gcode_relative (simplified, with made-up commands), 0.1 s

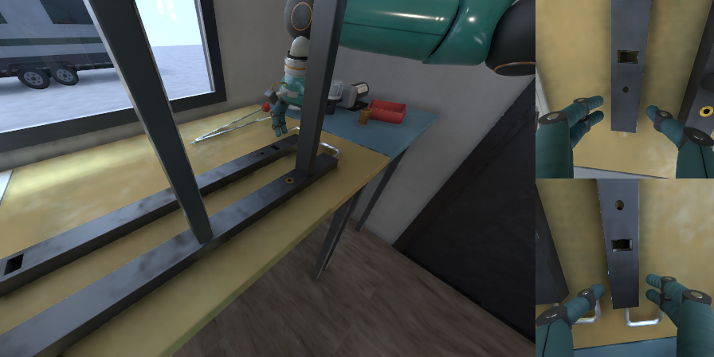R 463 -380 37, 8 -6 -100, 100 1 8, 58, tips 0 -38 146, 12 37 147, -12 37 146. L 457 419 39, 8 6 -100, -100 -1 -8, 58, tips 0 38 145, 12 -37 147, -12 -37 147. Base. Head -40 40. Camera 173 -55 253, 59 -49 -64, -64 -77 0

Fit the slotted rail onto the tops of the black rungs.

T1 G91 G1 X0.2 Y-0.2 Z-5.1 A0.0 B0.0 C0.0 S58.4
T2 G91 G1 X-0.1 Y-0.1 Z-5.1
